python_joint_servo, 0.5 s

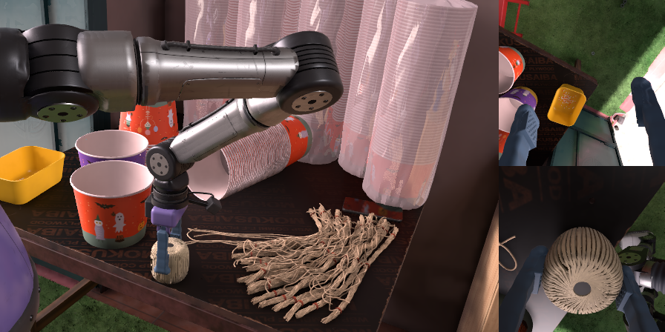R joints 47 92 -95 124 60 -51 -18, 245 -440 50, 0 0 -100, -87 50 0, 71. L joints 114 6 -88 80 -67 98 -104, 444 -29 447, 0 0 -100, 0 100 0, 100. Torso joints 155. Camera -610 -257 659, 84 -33 -42, -33 -94 8
right.servo_j([0.828, 1.614, -1.655, 2.164, 1.053, -0.895, -0.315])
right.gripper.move(0.071)
left.servo_j([1.986, 0.103, -1.542, 1.403, -1.173, 1.704, -1.807])
left.gripper.move(0.100)
torso.move(0.155)

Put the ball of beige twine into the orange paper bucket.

right.servo_j([0.865, 1.702, -1.587, 2.248, 1.142, -0.973, -0.370])
right.gripper.move(0.060)
